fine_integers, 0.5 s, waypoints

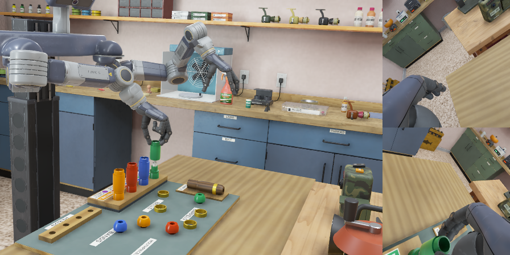R 474 -16 163, 5 1 -100, 77 64 4, 21, tips 15 27 124, 24 63 125, 6 65 126, -10 43 56, -22 42 51. L 560 276 315, -1 0 -100, -99 -17 1, 96, tips 15 12 123, 21 -106 124, 4 -106 125, -13 -107 122, -28 -104 102. Base. Camera 1200 -1142 511, -46 86 -22, 88 48 6
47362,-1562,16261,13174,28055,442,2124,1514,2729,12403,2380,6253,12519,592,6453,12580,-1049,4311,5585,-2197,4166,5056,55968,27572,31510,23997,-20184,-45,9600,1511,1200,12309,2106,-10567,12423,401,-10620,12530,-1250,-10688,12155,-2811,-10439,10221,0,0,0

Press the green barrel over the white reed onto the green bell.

47306,-1555,15025,13165,28055,441,600,1815,4529,11903,2234,5344,12215,556,5255,12078,-1072,4339,5575,-2156,4167,5050,55972,27556,31510,24001,-20187,-49,9600,1511,1200,12309,2106,-10567,12423,401,-10621,12530,-1250,-10688,12155,-2811,-10439,10221,-15,-1,0
